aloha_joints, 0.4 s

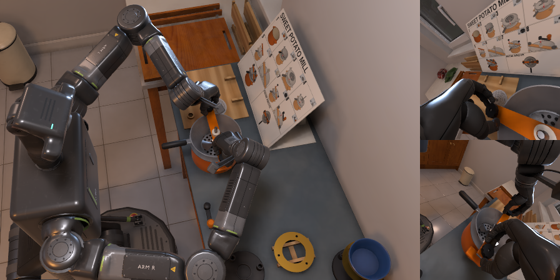R joints 89 20 -72 80 111 -78 -45, 467 28 150, -1 4 -100, -25 97 4, 31, tips 15 24 124, 23 70 125, 7 69 125, -10 40 66, -22 39 60. L joints 112 42 -100 117 70 -107 118, 461 222 150, 3 3 -100, -65 -76 -4, 31, tips 15 -24 124, 24 -70 125, 6 -69 125, -10 -40 66, -21 -39 59. Torso joints 276. Base. Camera 306 -509 1182, 11 50 -86, 98 -20 1
[1.955, 0.737, -1.742, 2.042, 1.217, -1.872, 2.065, 0.32, 0.015, -0.024, 0.124, 0.024, -0.070, 0.125, 0.006, -0.069, 0.125, -0.010, -0.040, 0.066, -0.021, -0.039, 0.059, 1.558, 0.347, -1.253, 1.396, 1.942, -1.358, -0.785, 0.32, 0.015, 0.024, 0.124, 0.023, 0.070, 0.125, 0.007, 0.069, 0.125, -0.010, 0.040, 0.066, -0.022, 0.039, 0.060, 0.276, 0.000, 0.000, 0.000]

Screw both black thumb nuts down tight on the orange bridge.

[1.987, 0.738, -1.772, 2.034, 1.243, -1.850, 2.069, 0.25, 0.015, -0.025, 0.124, 0.024, -0.066, 0.125, 0.006, -0.064, 0.125, -0.010, -0.040, 0.065, -0.021, -0.039, 0.059, 1.562, 0.346, -1.255, 1.397, 1.937, -1.358, -0.784, 0.24, 0.015, 0.028, 0.124, 0.023, 0.066, 0.125, 0.007, 0.065, 0.125, -0.010, 0.040, 0.066, -0.022, 0.039, 0.060, 0.276, 0.000, 0.000, 0.000]
